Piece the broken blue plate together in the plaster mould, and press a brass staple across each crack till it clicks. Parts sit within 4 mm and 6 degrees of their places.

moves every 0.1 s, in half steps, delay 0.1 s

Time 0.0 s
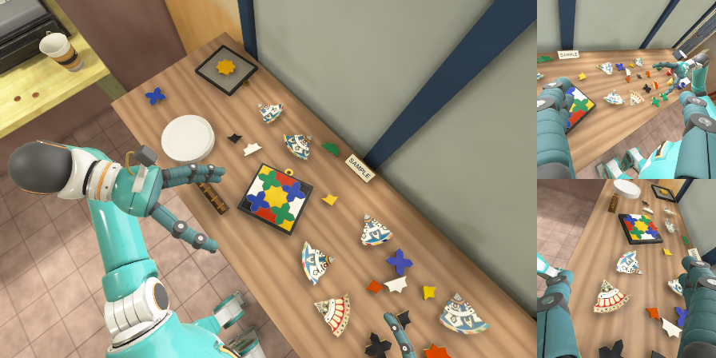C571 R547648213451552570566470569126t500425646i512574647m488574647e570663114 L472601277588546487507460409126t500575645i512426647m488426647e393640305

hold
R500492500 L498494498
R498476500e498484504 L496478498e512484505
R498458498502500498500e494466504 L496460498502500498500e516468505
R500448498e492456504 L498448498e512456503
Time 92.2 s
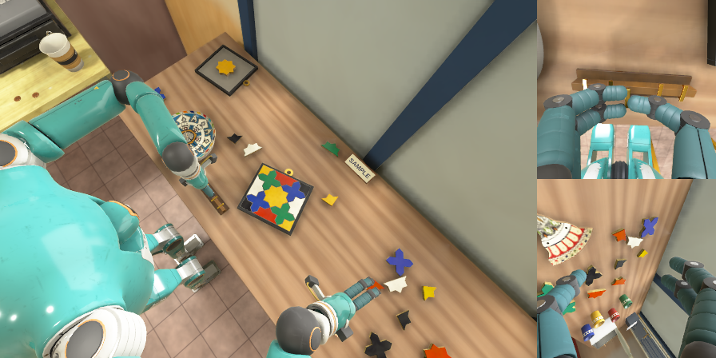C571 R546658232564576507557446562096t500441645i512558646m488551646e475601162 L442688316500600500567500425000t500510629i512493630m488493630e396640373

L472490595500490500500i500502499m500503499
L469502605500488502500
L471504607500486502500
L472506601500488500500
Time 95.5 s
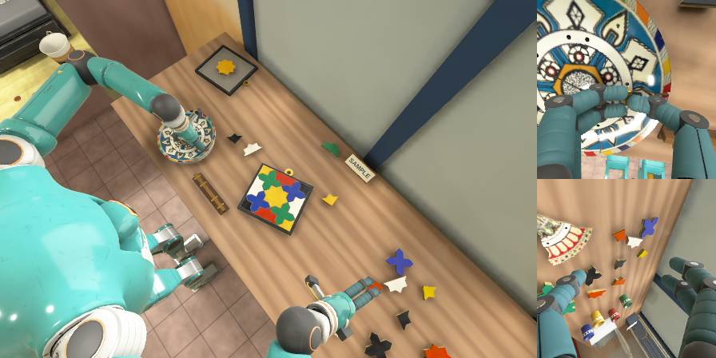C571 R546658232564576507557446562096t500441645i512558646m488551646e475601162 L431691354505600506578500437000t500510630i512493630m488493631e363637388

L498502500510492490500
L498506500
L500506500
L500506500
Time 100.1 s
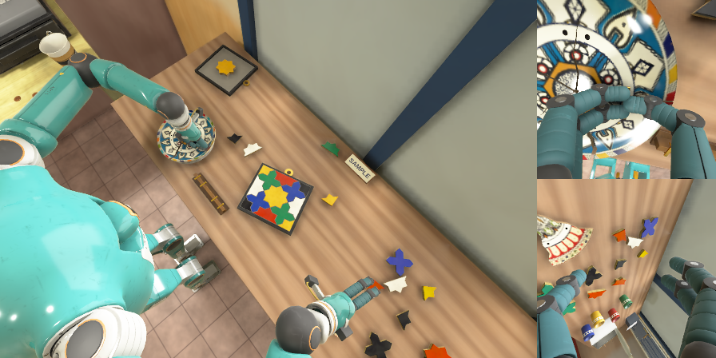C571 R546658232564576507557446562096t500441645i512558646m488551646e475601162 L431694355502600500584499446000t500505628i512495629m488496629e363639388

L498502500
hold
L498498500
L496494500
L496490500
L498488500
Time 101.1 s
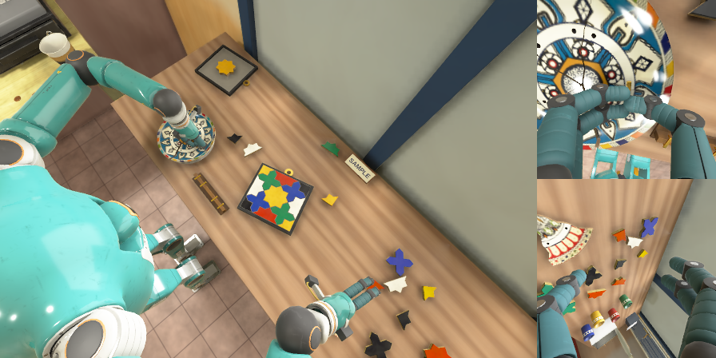C571 R546658232564576507557446562096t500441645i512558646m488551646e475601162 L431690355501600500584499446000t500506628i512495629m488496630e363637388

Lt500500501i500500501m500501500
Lm500501500
Lm500501500
L502508500t500502500i500498500m500498500
L504514498t500506500i500494500m500493500
L504502498t500509500i500491500m500490500
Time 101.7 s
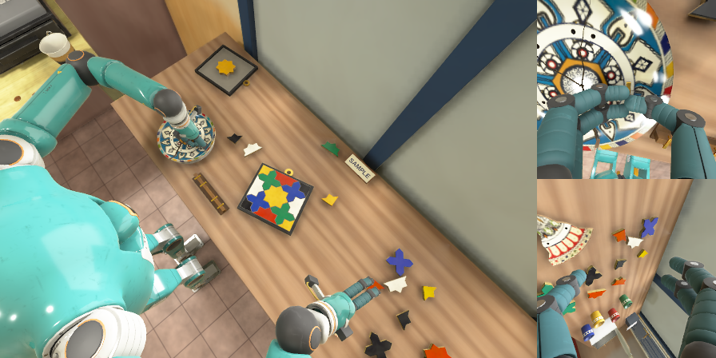C571 R546658232564576507557446562096t500441645i512558646m488551646e475601162 L431691355501600500584499446000t500507629i512494630m488495630e363637388

L502484496
L503472474500508500500
L504472446500516502500
L505486420500522502500
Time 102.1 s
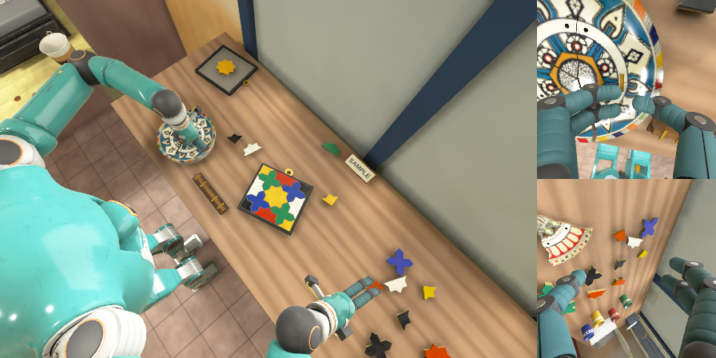C571 R546658232564576507557446562096t500441645i512558646m488551646e475601162 L432688350501600500582499442012t500515629i512486630m488486630e365636388

L506504404500526500500
L506514402500528500500
L506514410498526502500
L504524442498518502500
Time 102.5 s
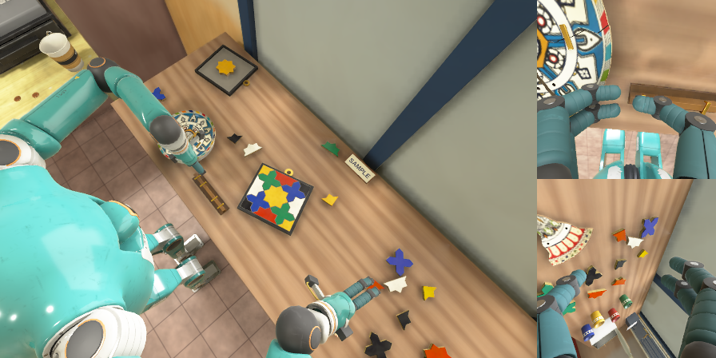C571 R546659232564576507557446562096t500441645i512558646m488551646e475601162 L433688330500600500569500427012t500515629i512486630m488486630e378639383

L503534476
R500500500 L498530494
L498520498
L500512500
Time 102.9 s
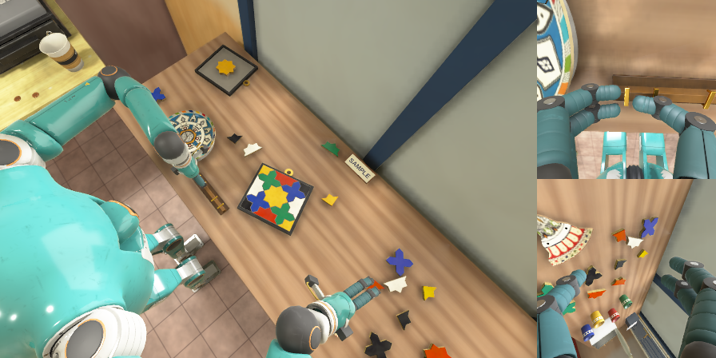C571 R546658232564576507557446562096t500441645i512558646m488551646e475601162 L433694325500600500565500424012t500515629i512486630m488486630e383643380

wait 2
Lt500501501
Lt500497501i500503500m500503500
Lt500495501i500504500m500504500
L500502502500498500500i500505501m500504501
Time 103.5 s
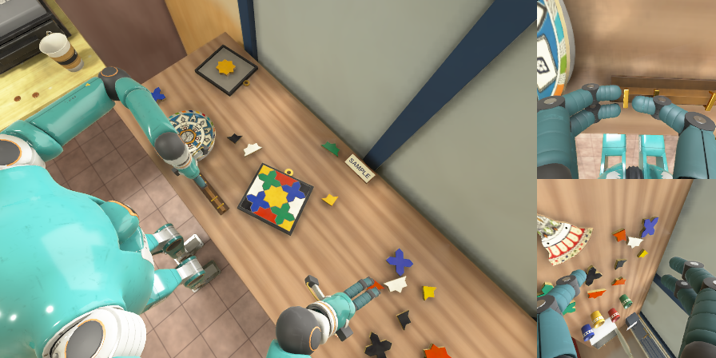C571 R546659232564576507557446562096t500441645i512558646m488551646e475601162 L433695325500600500565500424010t500514629i512487630m488487630e383644380

L500502502i500505500m500505500
Lt500497501i500505500m500505500
Lt500497501i500505500m500505500
Lt500501500i500501500m500500499
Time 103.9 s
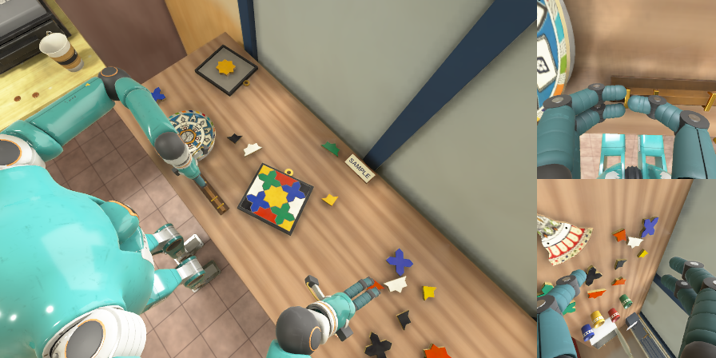C571 R546659232564576507557446562096t500441645i512558646m488551646e475601162 L434695325500600499565499424001t500510629i512492631m488492631e383644380

Lt500499498i500502498m500502498
L500498502
L500490502t500497499i500503499m500503499
L500478500i500502499m500502500
L500470500
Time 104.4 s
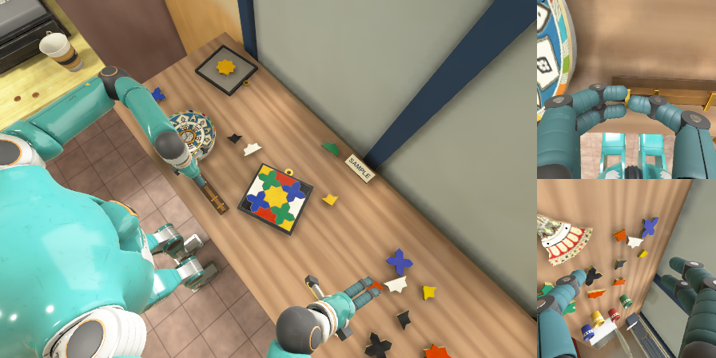C571 R546659232564576507557446562096t500441645i512558646m488551646e475601162 L434694325500600500565500424000t500510629i512493630m488493630e383644380

L496464506500508500500t500497498
L491462514500518500500i500503499
L485474521502526500500
L481490525502532500500
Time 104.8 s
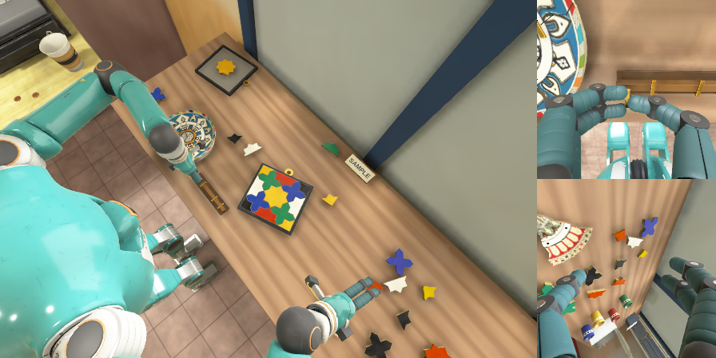C571 R546659232564576507557446562096t500441645i512558646m488551646e475601162 L433687326500600500560500420000t500510629i512493631m488493631e382639381

L481500527500536500500
L479502529500536500500
L479502529500536500500
L481502527500536500500
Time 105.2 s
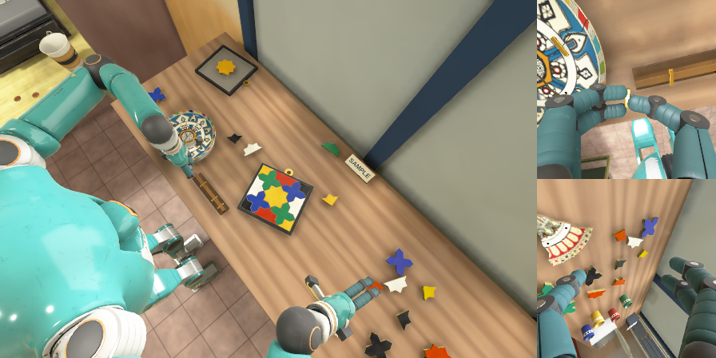C571 R546659232564576507557446562096t500441645i512558646m488551646e475601162 L428686332500600500537500407000t500510629i512493631m488493631e375637385

L481502527500536500500
L479500527500536500500
L479500527500536500500
L479502529500536500500
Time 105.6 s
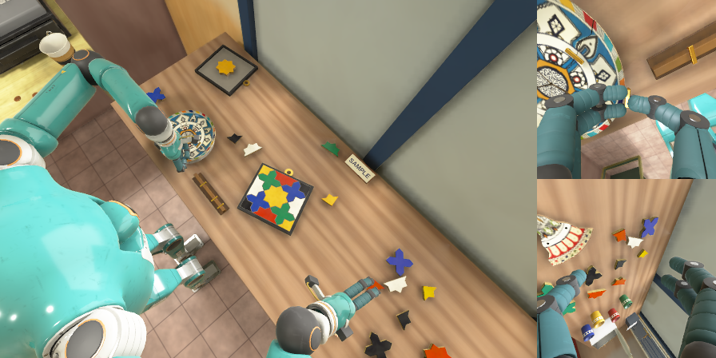C571 R546659232564576507557446562096t500441645i512558646m488551646e475601162 L424686338500600500510500401000t500510629i512493631m488493631e367635387

L479502529502536500500
L481500527502536500500
L481500527500536500500
L481502527500536500500
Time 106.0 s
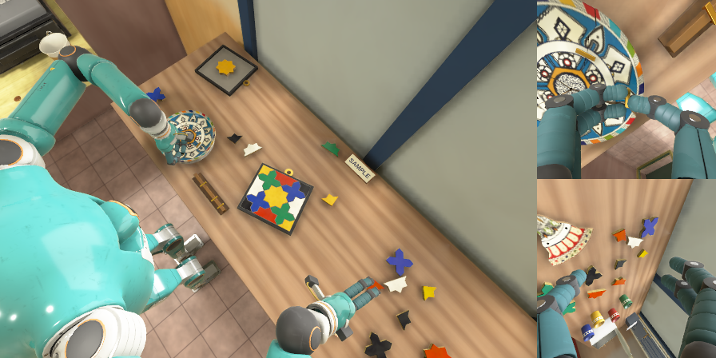C571 R546659232564576507557446562096t500441645i512558646m488551646e475601162 L418686345500600500479500402000t500510629i512493631m488493631e357633390

L479508527500536500500
L481514527500534500500
L487520517500524500500
L494524508
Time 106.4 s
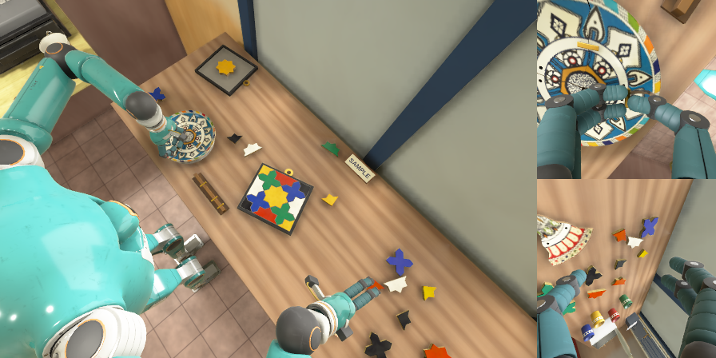C571 R546659232564576507557446562096t500441645i512558646m488551646e475601162 L414688351500600500455500411000t500510629i512493631m488493631e350633390

L498518502502502500500
hold
L500500500500500500500
hold
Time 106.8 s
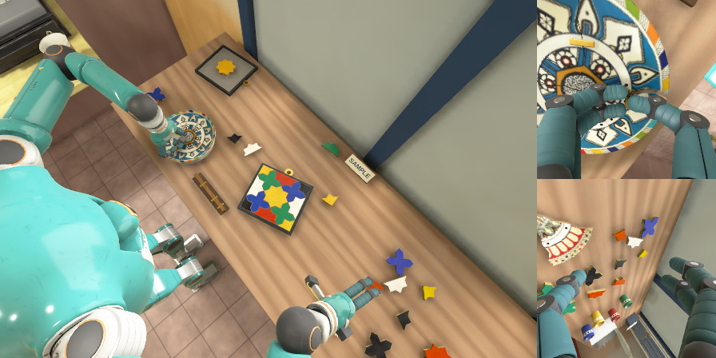C571 R546659232564576507557446562096t500441645i512558646m488551646e475601162 L414691351500600500453500412000t500510629i512493631m488493631e350634390

L502500500500500502500
L504500500504500508500
L504502500509500516500
L506502498513500521500
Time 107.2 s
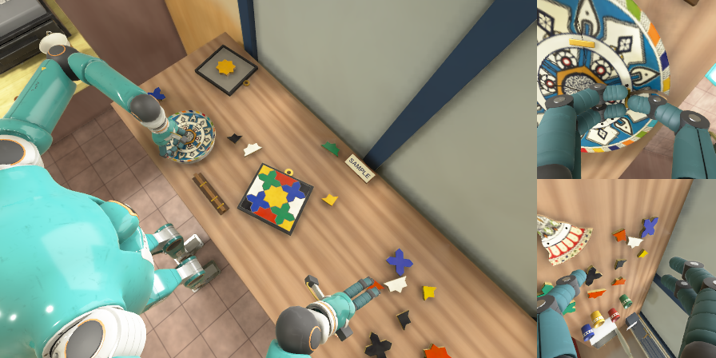C571 R546658232564576507557446562096t500441645i512558646m488551646e475601162 L414691352496600502453500412000t500510629i512493631m488493631e352634390

L506502498511502520500
L502504500507500514500
L500506500
L500506500
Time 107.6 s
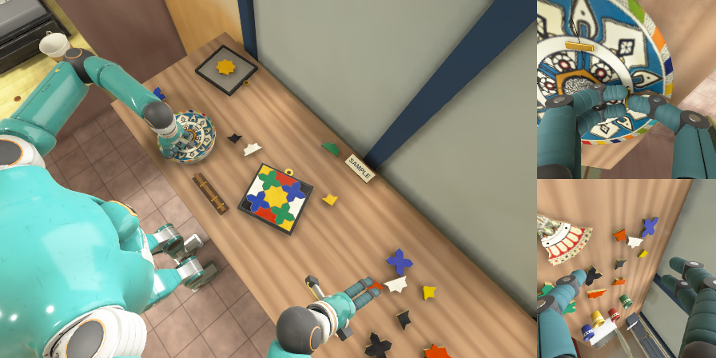C571 R546659232564576507557446562096t500441645i512558646m488551646e475601162 L415692352483598509453500412000t500510629i512493631m488493631e363635389

L500506500
L498504500
Le498492502
L496502502
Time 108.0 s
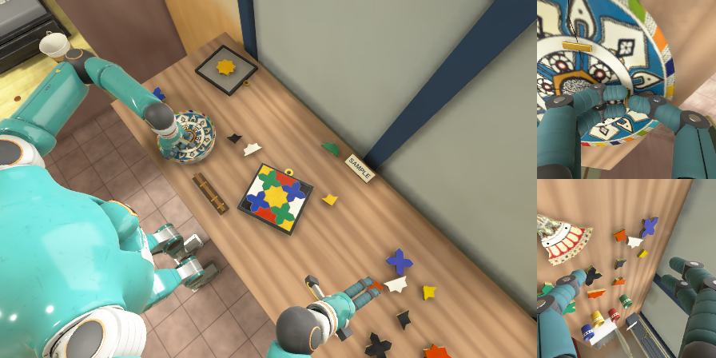C571 R546659232564576507557446562096t500441645i512558646m488551646e475601162 L414693352483598509453500412000t500510629i512493631m488493631e362636389

L496500504
L496502504494500492500
L496502502491500484500
L494504502489502480500
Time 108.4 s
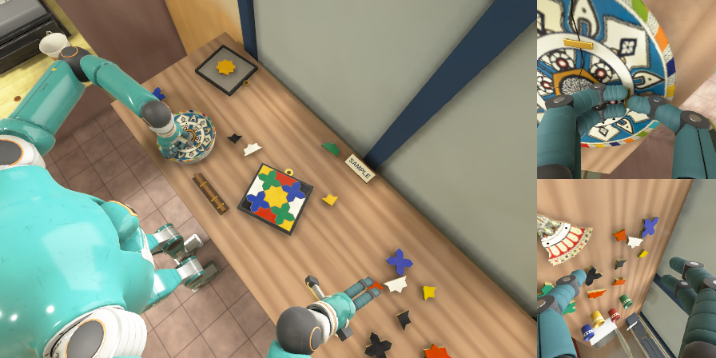C571 R546659232564576507557446562096t500441645i512558646m488551646e475601162 L414693352488599507453500412000t500510629i512493631m488493631e360634389

L496506504489500478500
L496506502493500486500
hold
hold
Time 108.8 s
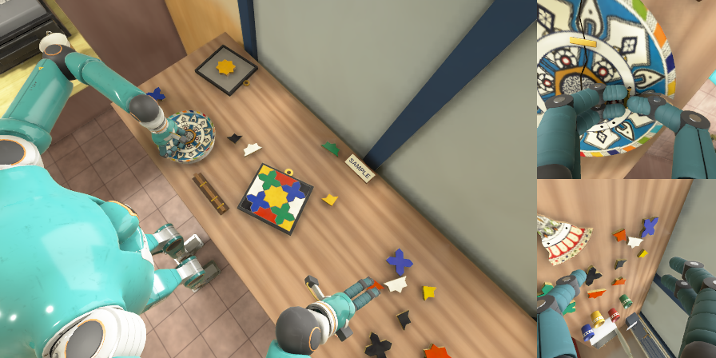C571 R546659232564576507557446562096t500441645i512558646m488551646e475601162 L413693352500600501452501412000t500509627i512492632m488491631e350634390

Lt500499501i500504497
hold
L500498498502500506500
L502494498505500512500
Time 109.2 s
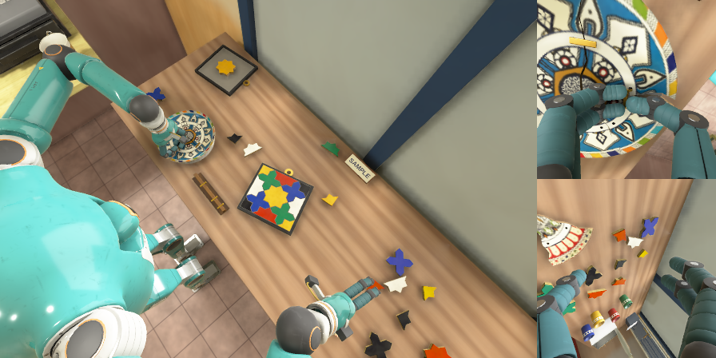C571 R546659232564576507557446562096t500441645i512558646m488551646e475601162 L413693352499600501452500412000t500508627i512492632m488491631e349634390

L504492498511500520500i500505496m500504498
L504494496515500525500
L506496496515500527500e571494487
L504498498513500525500e563480487
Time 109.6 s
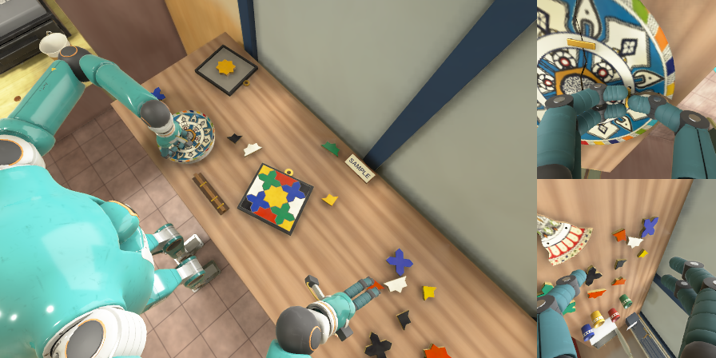C571 R546659232564576507557446562096t500441645i512558646m488551646e475601162 L414692352483598509452500412000t500510630i512493630m488493631e360634389

L502498500509500514500
hold
L500500500
hold
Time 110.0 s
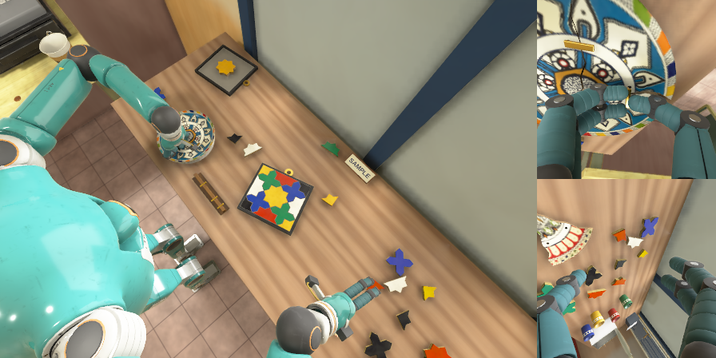C571 R546659232564576507557446562096t500441645i512558646m488551646e475601162 L414691352474595515452500412000t500510630i512493630m488493630e369632387

hold
L498500498e500490502
L496502498t500496498i500503499m500501500e498484502
L496504498e498486502
L498504500e500488500
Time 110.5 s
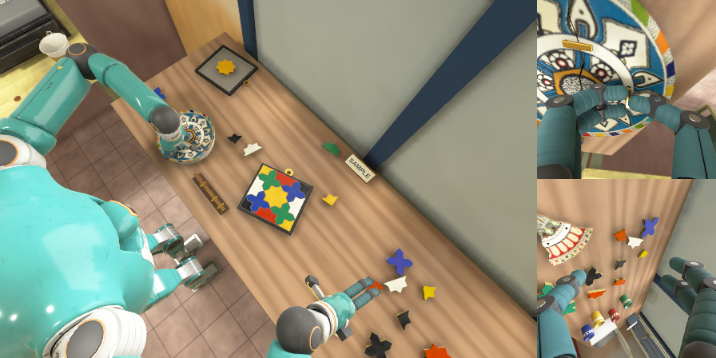C571 R546659232564576507557446562096t500441645i512558646m488551646e475601162 L414691352474596515452501412000t500510630i512493630m488493631e369630388

L500506500498500500500e498494502
L500504500498500498500
L498504502496506496500
L498502504496510496500
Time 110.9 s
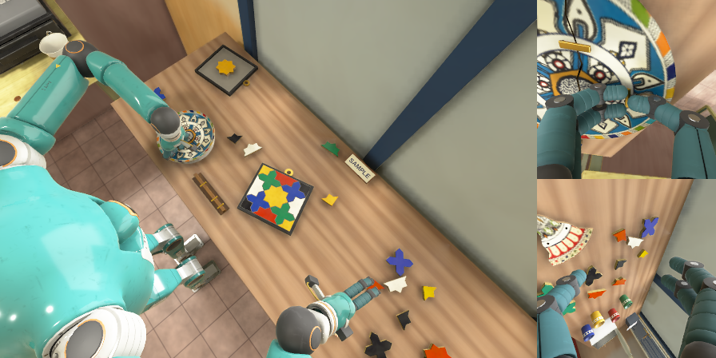C571 R546659232564576507557446562096t500441645i512558646m488551646e475601162 L413692352475596514452500412000t500510630i512493631m488493631e368628388

L498502504498508498500
hold
hold
L498500502493498488500
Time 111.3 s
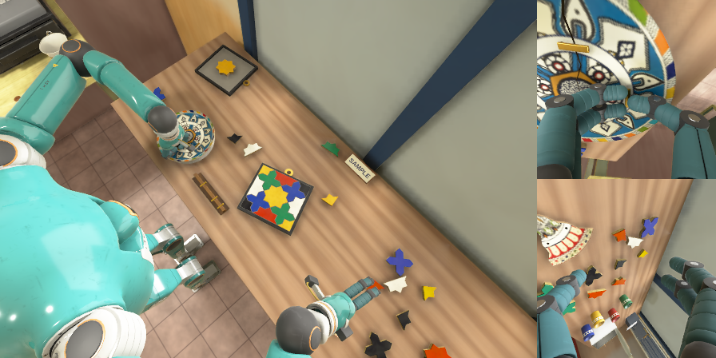C571 R546659232564576507557446562096t500441645i512558646m488551646e475601162 L413693352478597513448500415000t500510630i512493631m488493631e366628388

L496500504485498475500
L494502504483500471500
L496502502483500471500
L498500502
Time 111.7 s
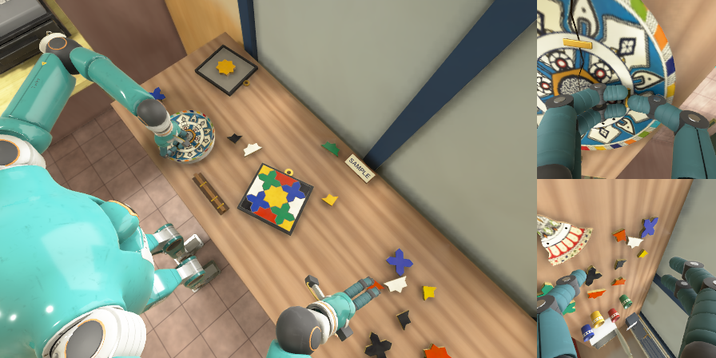C571 R546658232564576507557446562096t500441645i512558646m488551646e475601162 L413693352492600505448500415000t500510630i512493631m488493631e355628390

L500500502496500494500
L500500500
hold
hold
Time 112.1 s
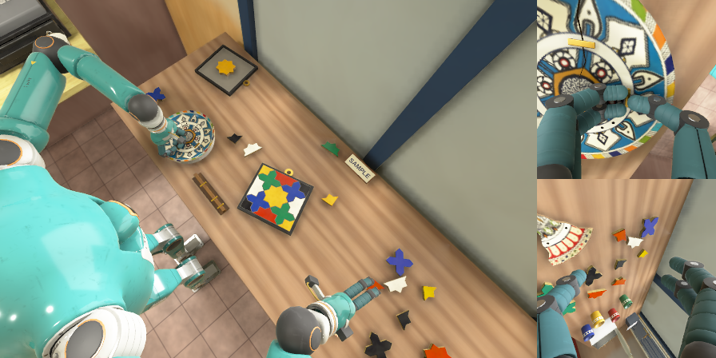C571 R546659232564576507557446562096t500441645i512558646m488551646e475601162 L413693353500600500448500415000t500510630i512493631m488493631e348627391

hold
Lt500498499i500502499m500501500
L500498500t500501500i500501500m500501500
L500494500t500502500i500498500m500498500
L498492502t500503500i500497500m500497500
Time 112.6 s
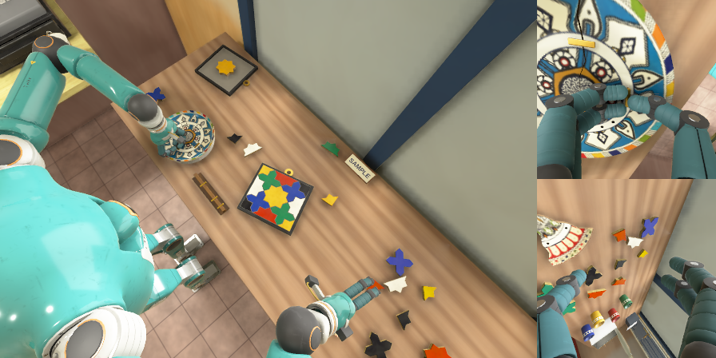C571 R546659232564576507557446562096t500441645i512558646m488551646e475601162 L413693353500600500448500415000t500510630i512493631m488493631e348627391

Lt500503500i500494500m500494500
hold
Li500497500
hold
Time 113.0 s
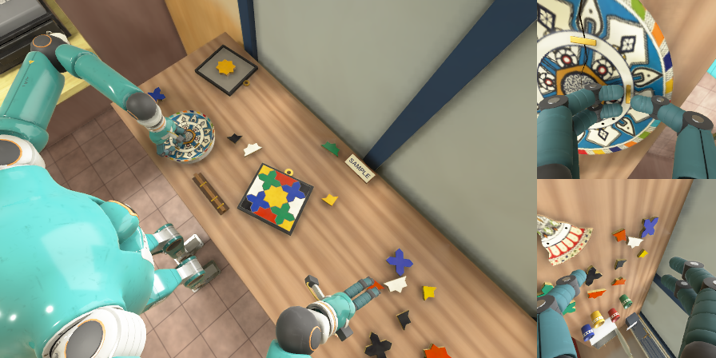C571 R546659232564576507557446562096t500441645i512558646m488551646e475601162 L412692353500600500448500414008t500513630i512488631m488488631e348626391

Lt500494499i500505499m500505499
Lm500506499
L500502500t500495500i500505500
L500504500t500496500i500505500m500505500
L500506500t500501500i500501500m500501500
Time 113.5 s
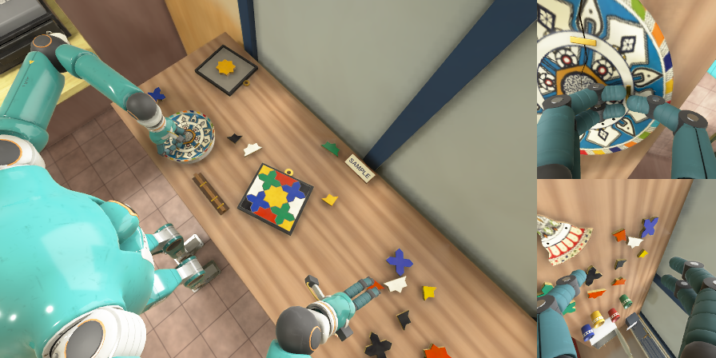C571 R546659232564576507557446562096t500441645i512558646m488551646e475601162 L412692353500600500448500415000t500508629i512492630m488492630e348626391

L500510498t500498499i500502499m500502499
L498512498t500497498i500502498m500503498
L498514500i500502499
L496518502m500502500
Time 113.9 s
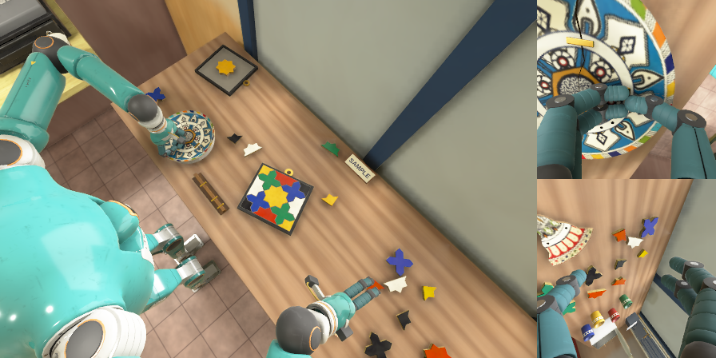C571 R546659232564576507557446562096t500441645i512558646m488551646e475601162 L412694353500600500448500415000t500506628i512495630m488495629e348627391

L496524502
L496528502
L494530500t500498501
L494530500
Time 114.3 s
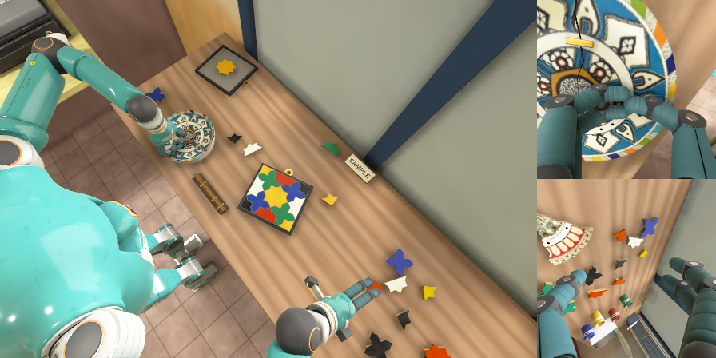C571 R546659232564576507557446562096t500441645i512558646m488551646e475601162 L412694353501600500448501415000t500506627i512495628m488495628e348628391

L494532500
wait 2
L496510500t500499502i500500502m500500502
L498490502t500503503i500497503m500496503
L500478502t500508502i500492502m500492502
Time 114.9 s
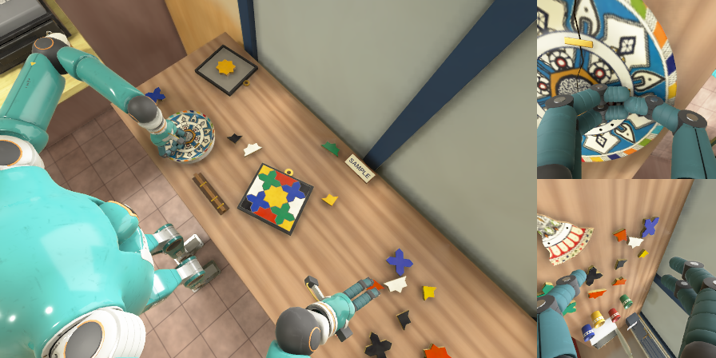C571 R546659232564576507557446562096t500441645i512558646m488551646e475601162 L412694353500600500448500415000t500506627i512495629m488495629e348628391

L502468498500498500500t500509501i500491501m500491501
L509466488500488500500t500507501
L517468479500476502500
L525482471500470500500e542494496
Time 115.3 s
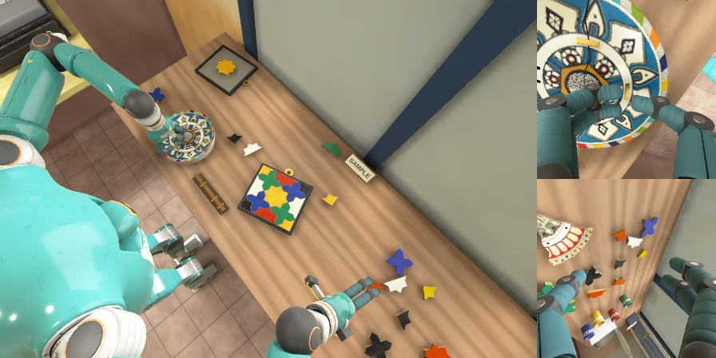C571 R546658232564576507557446562096t500441645i512558646m488551646e475601162 L413688352500600500452500413010t500514629i512487630m488487630e349625391

L528498465500466500500
L528504463500464500500
L526504465500462500500
L528504465500462500500
